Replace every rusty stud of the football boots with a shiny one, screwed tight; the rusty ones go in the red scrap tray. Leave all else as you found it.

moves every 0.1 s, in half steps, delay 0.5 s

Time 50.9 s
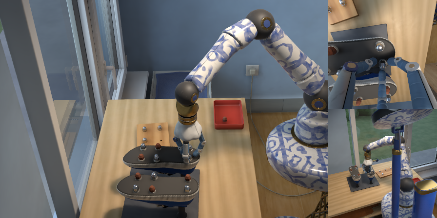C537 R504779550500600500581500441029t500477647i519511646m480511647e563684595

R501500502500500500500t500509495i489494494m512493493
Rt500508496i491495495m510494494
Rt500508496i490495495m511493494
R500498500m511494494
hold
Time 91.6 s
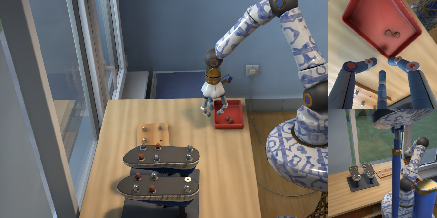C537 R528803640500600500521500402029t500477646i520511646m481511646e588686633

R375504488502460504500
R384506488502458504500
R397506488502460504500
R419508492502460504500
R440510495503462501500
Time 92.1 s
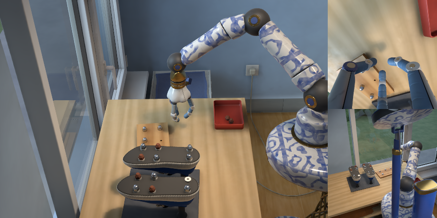C537 R491804636501600499558499419029t500477646i520511646m481511646e561709633

R466508498503476501500
R484506499501490502500
R495502503501496502500
hold
R497500499
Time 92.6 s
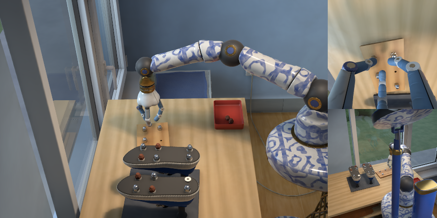C537 R465805633501600499584499446029t500477646i520511646m481511646e542733619

hold
hold
hold
R498516501500484500500
R498530501501470502500
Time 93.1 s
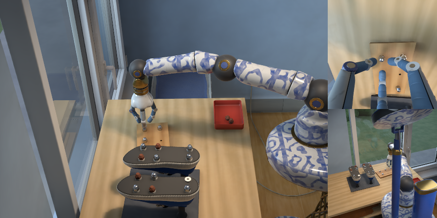C537 R461806633501600500588499453029t500477646i520511646m481511646e540737616

R498534501501478502500
R501526502500492500500t500502500i498500500m501499500
R500520500t500504500i497498500m503498500
R500514500i497498501
R500506500t500504500i497498500m503498500
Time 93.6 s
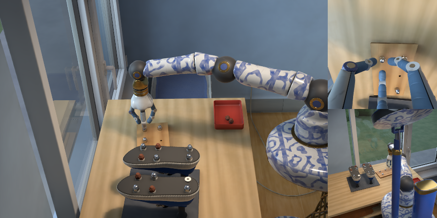C537 R461810633500600500593500463029t500477646i520511646m481511646e540739616

Rt500504500i496498500m503498500
Rt500504501i495498500m503498501
Rt500503500i496498500m504498500
Rt500503499i495497498m504498498
Rt500508496i489494494m511494494
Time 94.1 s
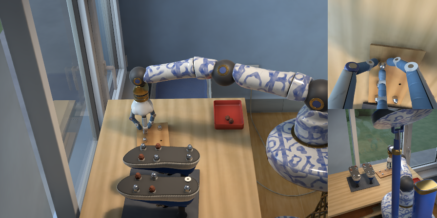C537 R461814633500600500594500466022t500481646i517510647m483509646e539742616

Rt500511494i485492491m514492492
R500490500t500512494i485491491m514492492
R500478500m514492492
R502460495500494500500
R507442486500488500500
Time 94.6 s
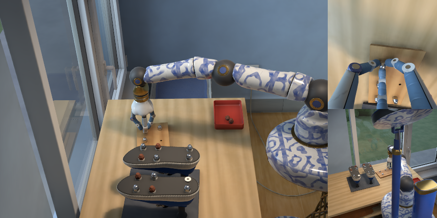C537 R461814633500600500594500466015t500485646i514508647m487507646e539742616

R516432459500484500500
R527430430500484500500e533410522
R534434411500484500500
R537436403497484499500
R538436398497484499500
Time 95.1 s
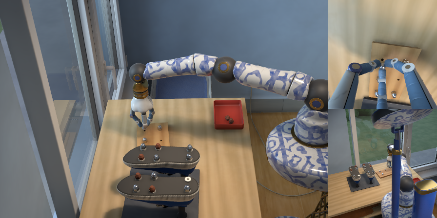C537 R461809632500600500595500469012t500486646i513507646m488507646e540739616

R540436397499484498500
R539436395499484498500
R538436396497486499500
R539438395497486499500
R539442395499484498500e514462469
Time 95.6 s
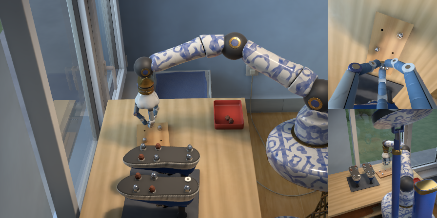C537 R470789609499600501599501485012t500486646i513507646m488507646e549713619

R541454390499484498500e509470467
R543472385497484499500
R544486382497484499500
R545494384499484498500
R545496384499484498500
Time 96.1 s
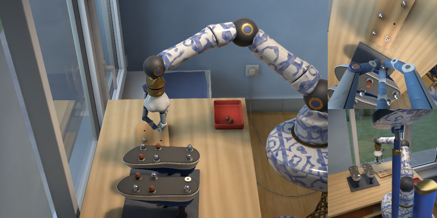C537 R480773582500600501600501499012t500486646i513507646m488507646e555698611

R544498387500486500500
R541498395500486500500
R537500405497484499500
R530504427497484499500
R521506446500486500500
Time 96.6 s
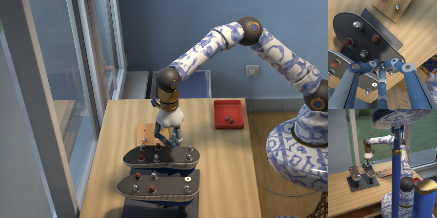C537 R491769554500600501599500512012t500486646i513507646m488507646e555693602

R512504468500490500500
R505502487
R501502497
R502500499
hold
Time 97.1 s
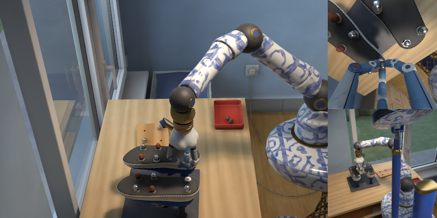C537 R500769529500600500597500526012t500486646i513507646m488507646e553692589

hold
R500500500
hold
hold
hold
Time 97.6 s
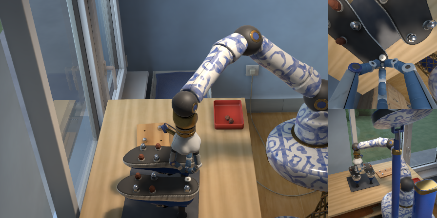C537 R501770526500600500596500529012t500486646i513507646m488507646e553693587

R500516500
R500532500
R500534500
R501526502e490514507
R500518500e492512506
R500512500
R500508500
hold
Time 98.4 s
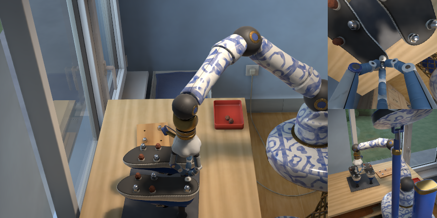C537 R501774526500600500596500529012t500486646i513507646m488507646e551695587

R501502502
hold
hold
R500502500500546500500
R500502500499594498500
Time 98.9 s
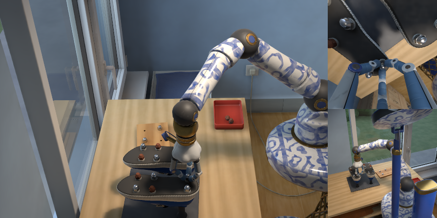C537 R501778526500600500596500529012t500486646i513507646m488507646e550696587

R500502500499614498500
R500502500500616500500
R500502500502616499500
R500502500499616498500
R500502500499614498500
R500502500500614500500
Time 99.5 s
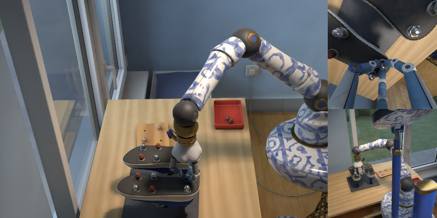C537 R501778526500600500600500497012t500486646i513507646m488507646e552694586

R500502500502616499500
R500502500499614498500e510492480
R499502498499614498500i485492492m513490492
R499502498500614500500
R499502498500616500500
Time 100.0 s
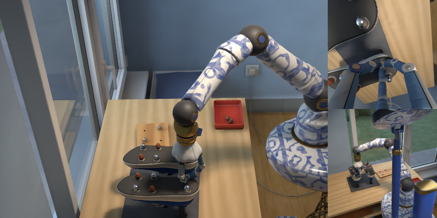C537 R501779526500600500547500412012t500486646i513507646m488507646e556689579

R500502500500616500500
R498502501499616498500
R499502498499616498500
R499502498500616500500
R500502500500614500500
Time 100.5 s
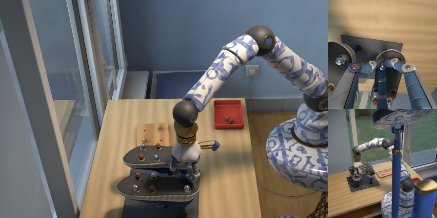C537 R502779526500600500438500421012t500486646i513507646m488506645e561686571

R500502500500614500500
R499502498500616500500
R499500498500616500500e507500481
R499500498500616500500
R498500501500614500500
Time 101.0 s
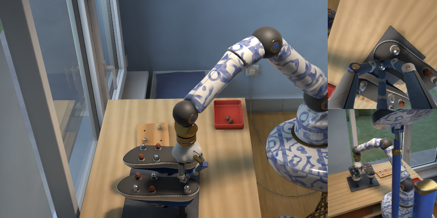C537 R502779526500600500400500505012t500486646i512507646m487506645e564684566

R500498500500614500500m514492492
R500498500500614500500
R499496498500606500500
R499496498500566500500
R500496500500526500500
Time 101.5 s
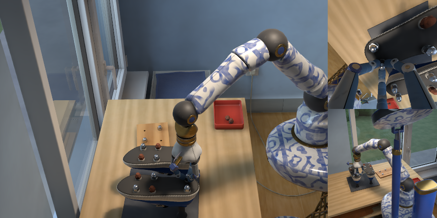C537 R502779526500600500455500589012t500486646i512507646m487506646e567684561

hold
hold
R500498500t500508496i489493494m511493494
Rt500503499i496498498m504498498
Rt500499500i501500500m499500500
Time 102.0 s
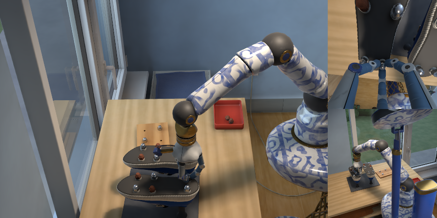C537 R501778526500600500545500589012t500486646i512507646m487507646e570684555

R498500501500492500500t500499500i501501500m499501500
R498500501500452500500t500498500i501501500m499501500
R500500500500408500500t500498500i502501500m499501500
R501500502500384500500t500494500i505503500m496503500
R501500502500382500500i505503500m495503499
R500500500500382500500t500496500i504502500m496503500
R500500500498382501500t500498500
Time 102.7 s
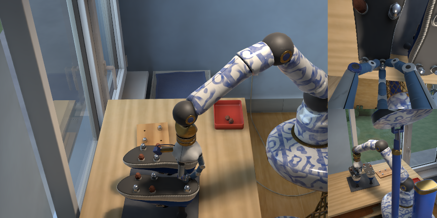C537 R501778526500600500543500590016t500485646i514508646m485508646e570684555

R500498500498382501500
R500494500500382500500
R500496500500382500500
R500498500500380500500t500499500
R501500502500380500500e483506530
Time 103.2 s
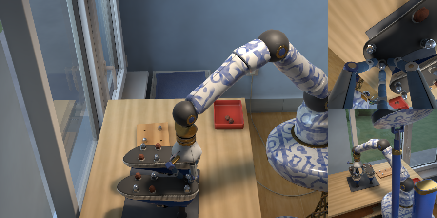C537 R501778526500600500440500580028t500478646i519511646m480511646e566684562

R500500500500382500500
R500500500500382500500
R500500500500382500500
R501500502500382500500
R501500502500382500500
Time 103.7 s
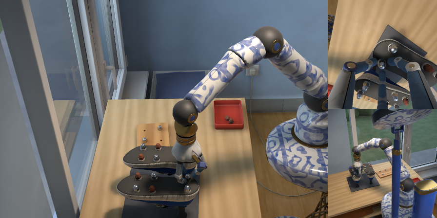C537 R501778526500600500400500493030t500478646i520511646m480512647e564684567

R500500500500382500500
R500500500498382501500
R500500500498384501500
R502502499501382502500e480518529
R502504499501380502500
